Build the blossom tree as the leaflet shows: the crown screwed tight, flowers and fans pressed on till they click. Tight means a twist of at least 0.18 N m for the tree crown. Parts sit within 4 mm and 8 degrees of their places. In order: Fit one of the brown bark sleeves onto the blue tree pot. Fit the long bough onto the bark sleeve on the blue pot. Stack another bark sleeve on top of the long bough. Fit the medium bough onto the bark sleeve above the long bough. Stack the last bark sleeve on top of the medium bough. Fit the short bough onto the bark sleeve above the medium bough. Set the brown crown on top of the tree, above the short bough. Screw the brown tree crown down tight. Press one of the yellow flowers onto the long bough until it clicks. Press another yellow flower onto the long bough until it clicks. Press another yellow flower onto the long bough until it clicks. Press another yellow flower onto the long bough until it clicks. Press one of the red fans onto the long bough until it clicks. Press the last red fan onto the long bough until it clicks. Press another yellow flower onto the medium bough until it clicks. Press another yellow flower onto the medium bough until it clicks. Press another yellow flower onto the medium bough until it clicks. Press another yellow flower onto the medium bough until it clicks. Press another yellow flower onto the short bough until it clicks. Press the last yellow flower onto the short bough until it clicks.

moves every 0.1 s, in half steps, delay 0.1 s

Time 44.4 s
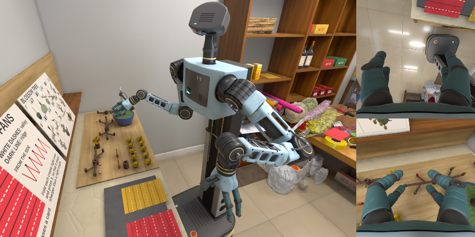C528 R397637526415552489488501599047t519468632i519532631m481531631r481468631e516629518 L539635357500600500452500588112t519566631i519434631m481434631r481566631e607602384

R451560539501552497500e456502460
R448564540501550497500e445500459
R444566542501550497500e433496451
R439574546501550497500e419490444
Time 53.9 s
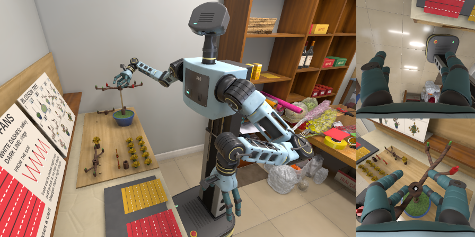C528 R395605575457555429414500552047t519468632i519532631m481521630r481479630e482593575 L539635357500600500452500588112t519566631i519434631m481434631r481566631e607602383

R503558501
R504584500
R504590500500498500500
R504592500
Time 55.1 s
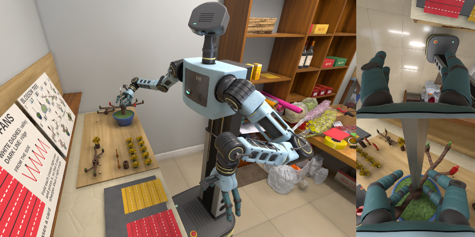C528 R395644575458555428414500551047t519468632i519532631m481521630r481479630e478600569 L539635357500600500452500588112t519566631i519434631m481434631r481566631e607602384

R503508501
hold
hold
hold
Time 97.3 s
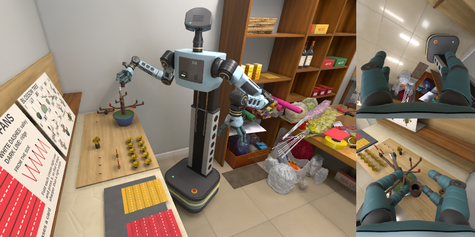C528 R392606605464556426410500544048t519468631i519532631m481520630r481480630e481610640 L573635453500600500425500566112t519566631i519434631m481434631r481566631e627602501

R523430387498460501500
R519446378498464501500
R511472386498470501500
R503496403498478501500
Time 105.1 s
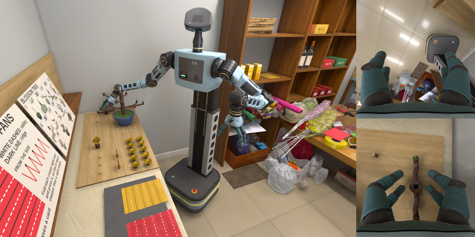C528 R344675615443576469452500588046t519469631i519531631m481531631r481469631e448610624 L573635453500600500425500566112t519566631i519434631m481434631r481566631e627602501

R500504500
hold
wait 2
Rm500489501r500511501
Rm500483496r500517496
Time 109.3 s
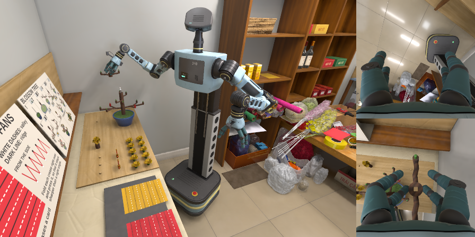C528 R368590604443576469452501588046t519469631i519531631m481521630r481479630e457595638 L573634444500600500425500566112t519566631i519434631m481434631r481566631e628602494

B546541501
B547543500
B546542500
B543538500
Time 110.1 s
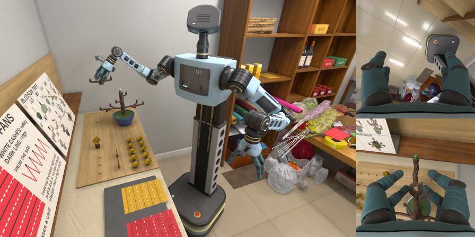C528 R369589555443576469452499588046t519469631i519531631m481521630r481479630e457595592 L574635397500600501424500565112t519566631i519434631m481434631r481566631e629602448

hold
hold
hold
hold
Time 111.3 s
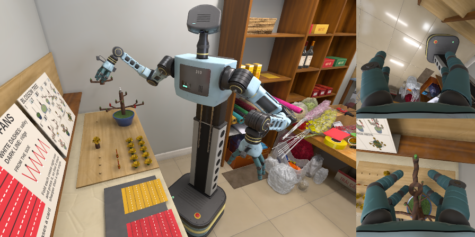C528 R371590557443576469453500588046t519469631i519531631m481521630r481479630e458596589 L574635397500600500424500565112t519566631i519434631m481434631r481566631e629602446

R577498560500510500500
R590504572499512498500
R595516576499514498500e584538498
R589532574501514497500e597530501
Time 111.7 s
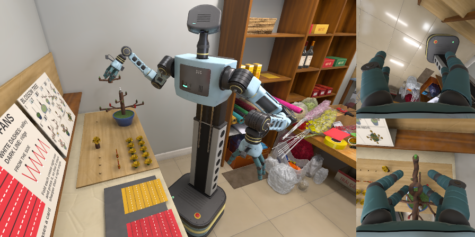C528 R383590567441576472457500591046t519469631i519531631m481521630r481479630e467601589 L574635397500600500424500565112t519566631i519434631m481434631r481566631e629602446

R566546556501512497500e596518504
R537554534e576514499
R515542515
hold
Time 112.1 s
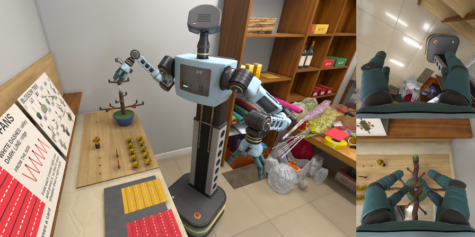C528 R393597576440576476463500593046t519469631i519531631m481521630r481479630e482606589 L575635397500600500424500565112t519566631i519434631m481434631r481566631e629602446

hold
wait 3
R500500500
R499502498501500497500
R499504498502500495500
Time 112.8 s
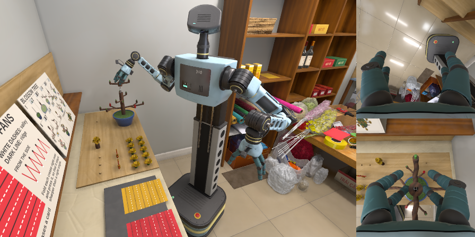C528 R394599576440577476463500593046t519469631i519531631m481521630r481479630e484606588 L574635397500600500424500565112t519566631i519434631m481434631r481566631e629602446

R498506496501498493500
R498508496499498494500
R499510498
R500512500
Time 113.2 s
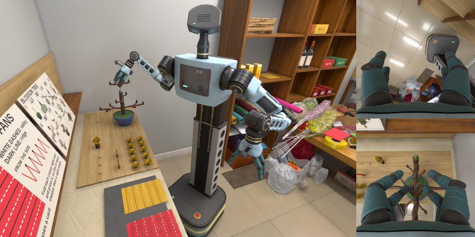C528 R393600576443579476463501593046t519469631i519531631m481521630r481479630e483605589 L574635397500600500424500565112t519566631i519434631m481434631r481566631e629602446

R502512499
R502514499
R502514499
R500514500
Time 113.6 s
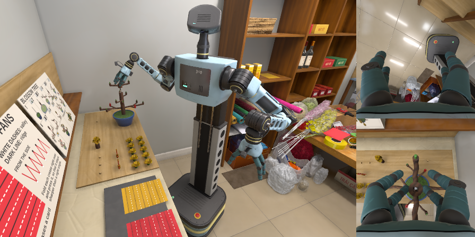C528 R393602576444579476462502593046t519469631i519531631m481521630r481479630e484606589 L574635397500600500424500565112t519566631i519434631m481434631r481566631e629602446

R500514500
R500514500
R500514500
R500512500
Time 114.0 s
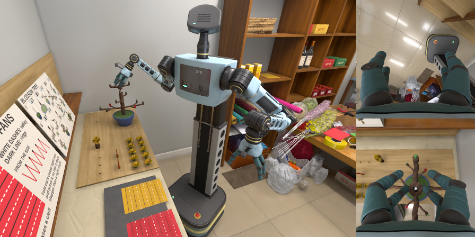C528 R393605576444579476462502593046t519469631i519531631m481521630r481479630e485607588 L574635397500600500424500565112t519566631i519434631m481434631r481566631e629602446

hold
hold
R502500499
hold
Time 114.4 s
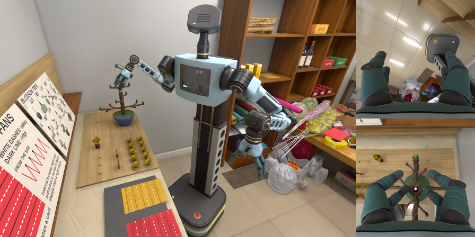C528 R393606576444579476462502593046t519469631i519531631m481521630r481479630e486608587 L574635397500600500424500565112t519566631i519434631m481434631r481566631e629602446

hold
R502514499502496499500
R502528499502490499500
R502534499
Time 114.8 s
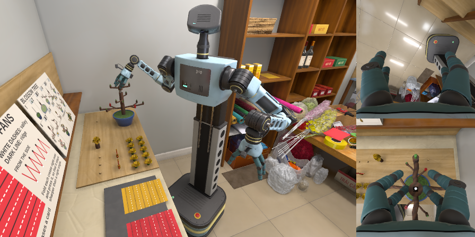C528 R393606576444579476462501593046t519469631i519531631m481521630r481479630e486608587 L574635397500600500424500565112t519566631i519434631m481434631r481566631e629602446

R502528499
R502518499
hold
hold
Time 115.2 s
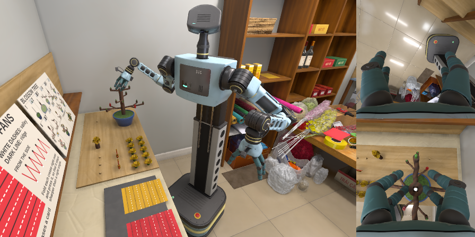C528 R393612576445579474458501591046t519469631i519531631m481521630r481479630e488609586 L574635397500600500424500565112t519566631i519434631m481434631r481566631e629602446

R502502499499500498500
hold
hold
Rm500491498r500508498
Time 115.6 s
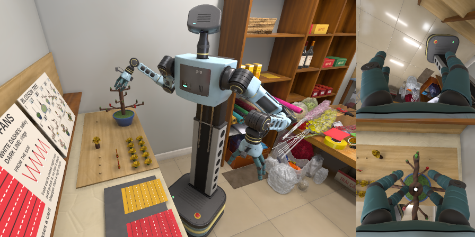C528 R393612576445579474458501591046t519469631i519531631m481521630r481479630e488609586 L574635397500600500424500565112t519566631i519434631m481434631r481566631e629602446

Rm500499500r500499500
Rt500498500i500502500m500502500r500498500
Rt500497500i500503500m500503500r500496500
Rt500499500i500501500
R500498500r500498500
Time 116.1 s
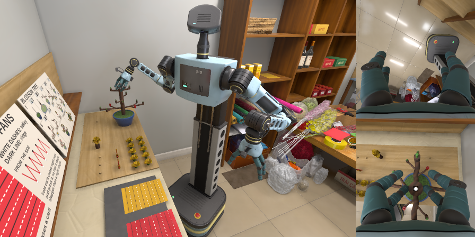C528 R394612576445580474458502591049t519467631i519533631m481524631r481477630e488609586 L574635397500600500424500565112t519566631i519434631m481434631r481566631e629602446

Rm500506500r500494500
Rm500508500r500493500
Rr500493500
hold
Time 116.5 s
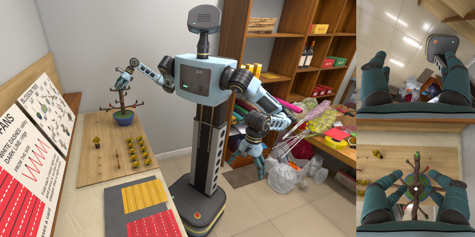C528 R394612576445580474458502591049t519467631i519533631m481528631r481472630e488609586 L574635397500600500424500565112t519566631i519434631m481434631r481566631e629602446

hold
hold
R505494502r500499501
R513482505
R532466508500498500500
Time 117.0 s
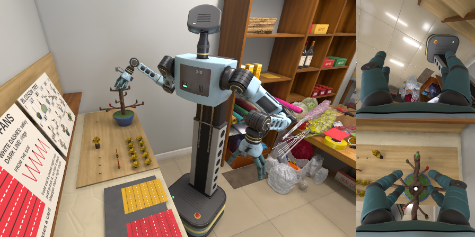C528 R394612576445580474458502591049t519467631i519533631m481532631r481467630e488609586 L574635397500600500424500565112t519566631i519434631m481434631r481566631e629602446

R551448506502496499500
R569448487502492495500
R580460454505486491500
R575488417507478486500
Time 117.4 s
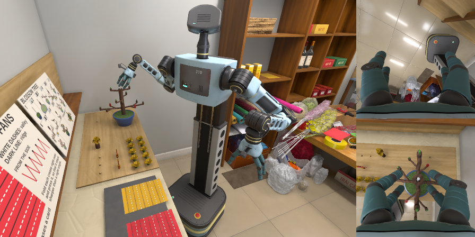C528 R401605576446580473457501590049t519467631i519533631m481532631r481467631e490608587 L574635397500600500424500565112t519566631i519434631m481434631r481566631e629602446

R555514391508472483500
R528536381510470483500e487490510
R504550378512468482500e464484518
R486558384514466481500
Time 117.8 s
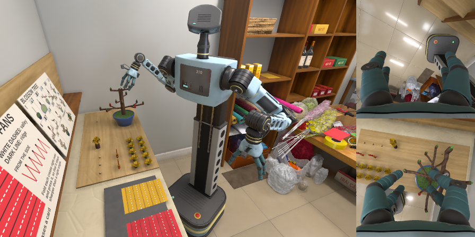C528 R411605561456585471445500584049t519467631i519533631m481532631r481467631e492607587 L575635397500600500424500565112t519566631i519434631m481434631r481566631e629602446

R474564387514464481500
R466566393514462483500
R460568398516462482500
R455568402517462484500
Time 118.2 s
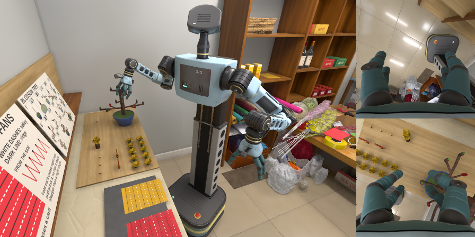C528 R407615542471591471430501572049t519467631i519533631m481532631r481467631e480603591 L574635397500600500424500565112t519566631i519434631m481434631r481566631e629602446

R449568404518462486500
R446570406519462488500e373446479
R443572409519464489500e368432468
R443572414520466491500
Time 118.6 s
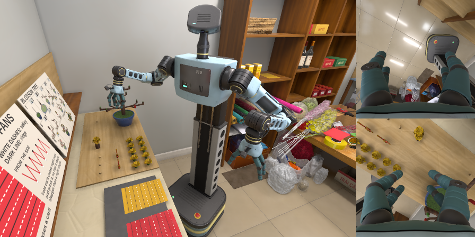C528 R399627526486596476416502555049t519467631i519533631m481532631r481467631e459597589 L574635397500600500424500565112t519566631i519434631m481434631r481566631e629602446

R446568421517468495500
R446562432515472495500
R451552452513478499500e426464436
R455544463511484500500e460528434
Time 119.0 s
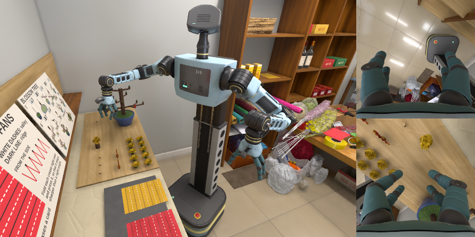C528 R391639511496599486407502538049t519467631i519533631m481532631r481467631e438582581 L574635397500600500424500565112t519566631i519434631m481434631r481566631e629602446

R464538463506486499500e481572432
R469538459506484499500
R461546451509482500500
R449564439511480500500
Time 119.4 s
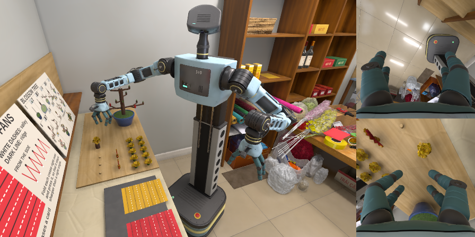C528 R384646506499600491404502529049t519467631i519533631m481532631r481467631e432588570 L574635397500600500424500565112t519566631i519434631m481434631r481566631e629602446

R446576436513480499500
R454578444511482500500
R468560462510486502500
R485536480
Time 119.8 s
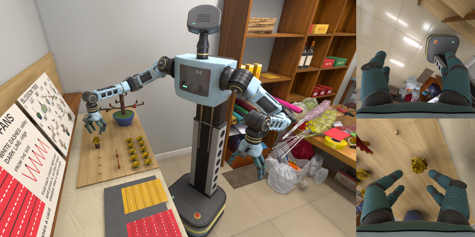C528 R375657496502600497402503519049t519467631i519533631m481532631r481467631e429597552 L574635397500600500424500565112t519566631i519434631m481434631r481566631e629602446

hold
hold
hold
hold
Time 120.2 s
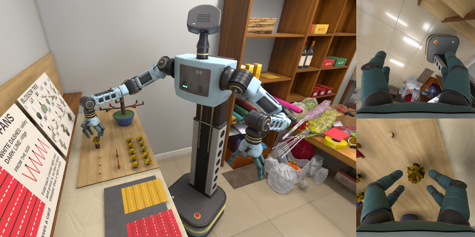C528 R373662494501600500401501515049t519467631i519533631m481532631r481467631e428598546 L574635397500600500424500565112t519566631i519434631m481434631r481566631e629602446

R500516500t500505501i500495501m500495501r500505500
R501532497499502503500
R502544499t500505500i500495500r500505500
R502546499t500506500i500495500m500495500r500505500
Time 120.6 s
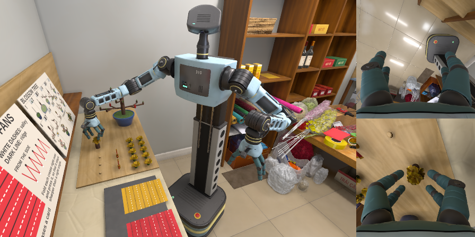C528 R373664494500600500401500516043t519471631i519530631m481529631r481470631e429599545 L574635397500600500424500565112t519566631i519434631m481434631r481566631e629602446

R501536502t500506500i500494500m500494500r500505500
R503524501t500505500m500494500r500506500
R503512501t500506500i500494500m500494500r500506500
Rt500506500i500494500m500494500r500506500
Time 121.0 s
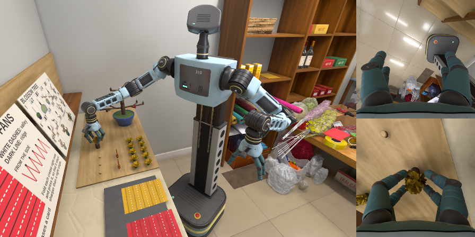C528 R373671493500600500401500516030t519477631i519524631m481523631r481475631e430601543 L574635397500600500424500565112t519566631i519434631m481434631r481566631e629602446

Rt500501500i500494500m500499500r500502500
Rt500502499i500498499m500497499r500502499
Rt500506498i500491497m500490497r500509497
Rt500512496i500485494m500482494r500517494
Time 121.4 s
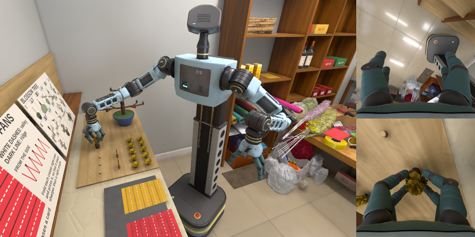C528 R373671493500600500401500516024t519480631i519520632m481522632r481478632e430601543 L574635397500600500424500565112t519566631i519434631m481434631r481566631e629602446

Rt500514495i500480492m500478492r500521492
hold
hold
R501484502m500480492
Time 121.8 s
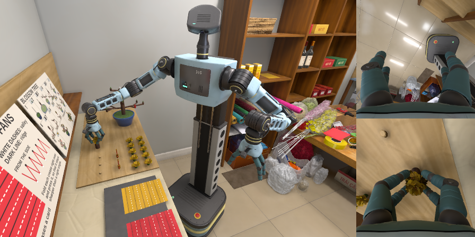C528 R373672493500600500401500516020t519482631i519518631m481519631r481481631e430601543 L574635397500600500424500565112t519566631i519434631m481434631r481566631e629602446

R501466502500498500500
R501438506500490500500
R503416512500478500500
R506400524500468500500
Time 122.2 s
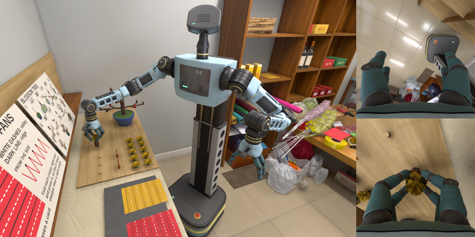C528 R373665494499600500401499513020t519482631i519518631m481519631r481481631e429600545 L574635397500600500424500565112t519566631i519434631m481434631r481566631e629602446

R508394534500460500500
R508398544499454498500
R508404549501452497500
R510414552501452497500
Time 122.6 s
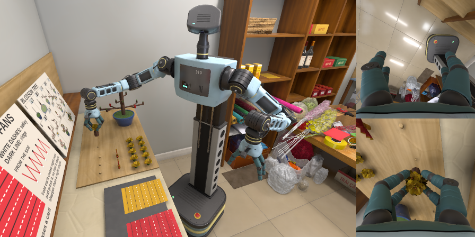C528 R374649499499600499400499491020t519482630i519518631m481519631r481481631e427594554 L574635397500600500424500565112t519566631i519434631m481434631r481566631e629602446

R510420552501452497500
R511426554499452498500e499438557
R511430556500450500500
R512434558500450500500
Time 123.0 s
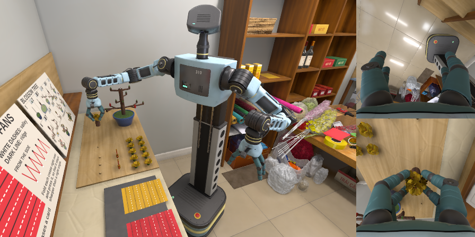C528 R375636508499600499407499464020t519482630i519518631m481519631r481481631e427585564 L574635397500600500424500565112t519566631i519434631m481434631r481566631e629602446

R513436560502450499500
R513440560501450497500
R512442558501450497500
R513442555501450497500
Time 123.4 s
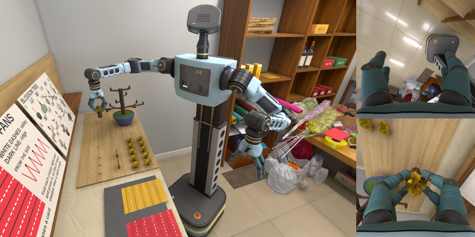C528 R377626517499600500421499439020t519482630i519518631m481519631r481481631e428571574 L574635397500600500424500565112t519566631i519434631m481434631r481566631e629602446

R513442555500452500500
R513444560499452498500
R513446564499452498500
R514448566499452498500
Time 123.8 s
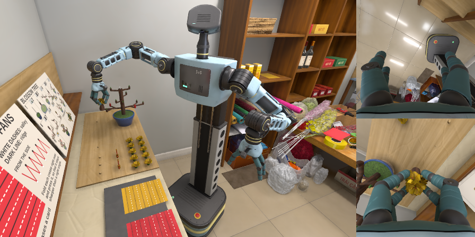C528 R379617526499600500441499419020t519482630i519518631m481519631r481481631e433545577 L574635397500600500424500565112t519566631i519434631m481434631r481566631e629602446

R514450566500452500500
R514450568500452500500
R514450568502452499500
R515452570502452499500
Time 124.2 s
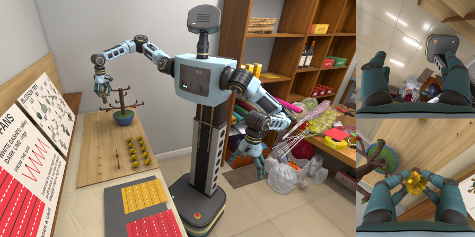C528 R381609537500600499466499406020t519482630i519518631m481519631r481481631e440536581 L574635397500600500424500565112t519566631i519434631m481434631r481566631e629602446

R516452572502452499500
R515454574500452500500
R517452578502452499500
R519454583502452499500
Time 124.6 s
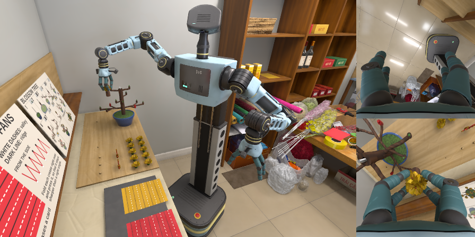C528 R384601549500600499493499400020t519482630i519518631m481519631r481481631e448531586 L574635397500600500424500565112t519566631i519434631m481434631r481566631e629602446

R521454589502452499500t499512496i501482493m501480492r501518494
R525456596500454500500
R525462602502456499500
R528484593502462499500i501482493m501480492r501518493e548496520
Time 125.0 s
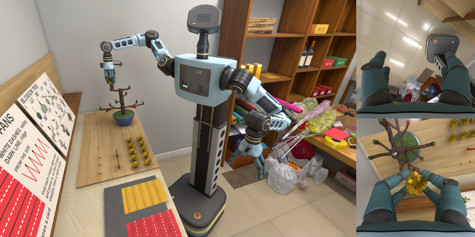C528 R387593564500600499520499402020t519482631i519519631m481519631r481481631e457529590 L574635397500600500424500565112t519566631i519434631m481434631r481566631e629602446

R526504574502472499500
R517514545502482499500
hold
R503504507i501482493m501480492r501518493
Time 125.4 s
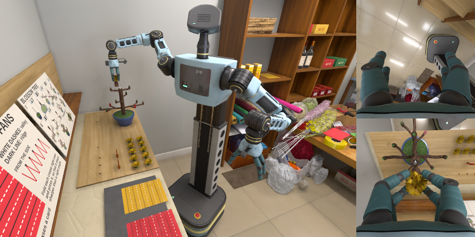C528 R391593575500600499536499407020t519482631i519519631m481519631r481481631e465529593 L574635397500600500424500565112t519566631i519434631m481434631r481566631e629602446

Ri501482493m501480492r501518493
Ri501482493m501480492r501518493
R502498499i501482493m501480492r501518493
R504498500i501482493m501480492r501518493
R507498501i501482493m501480492r501518493
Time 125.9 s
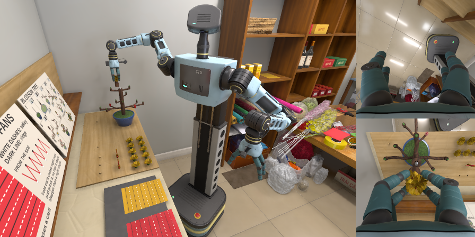C528 R391594576500600500536500407020t519482631i519519631m481519631r481481631e465529594 L574635397500600500424500565112t519566631i519434631m481434631r481566631e629602446

R512500503i501482493m501480492r501518493
R515500504i501482493m501480492r501518493
R515500504i501482493m501480492r501518493
R515500504i501482493m501480492r501518493
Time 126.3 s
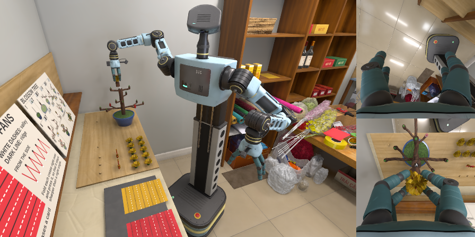C528 R393594576500600500536500407020t519482631i519519631m481519631r481481631e466529594 L574635397500600500424500565112t519566631i519434631m481434631r481566631e629602446

R515500504i501482493m501480492r501518493
R515500504i501482493m501480491r501518493
R512502503i501482493m501480491r501518493
R507506501i501482493m501480492r501518493
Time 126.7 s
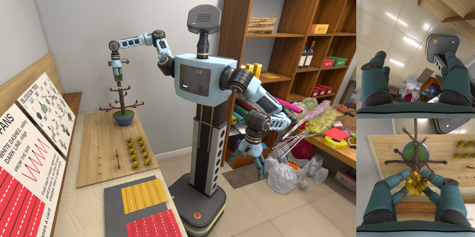C528 R395594577500600500536500407020t519482631i519519631m481519631r481481631e469529594 L574635397500600500424500565112t519566631i519434631m481434631r481566631e629602446

R503510501i501482493m501480492r501518493
R500512500i501482493m501480492r501518493
R500512500i501482493m501480492r502518493
R502512499i502482493m502480492r502518493
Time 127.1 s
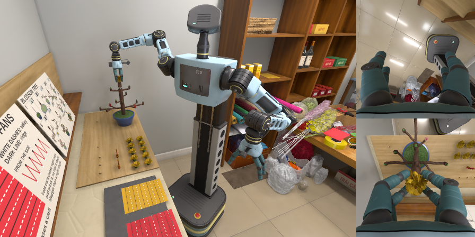C528 R396596577500600500536500407020t519482631i519518631m481519631r481481631e469529595 L574635397500600500424500565112t519566631i519434631m481434631r481566631e629602446

R502510499i502482493m502480492r502518493
R502512499i502482493m502480492r502518493
Ri502482493m502480492r502518493
R500506500i502482493m502480492r502518493
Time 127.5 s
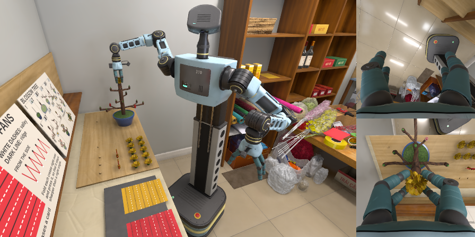C528 R396598577500600500536500407020t519482631i519519631m481519631r481481631e469529595 L574635397500600500424500565112t519566631i519434631m481434631r481566631e629602446

R500498500i502481493m502480492r502518493
Ri502481493m502480492r502518493
Ri502482493m502480492r502518493
Ri502481493m502480492r502518493
Ri502481493m502480492r502518493
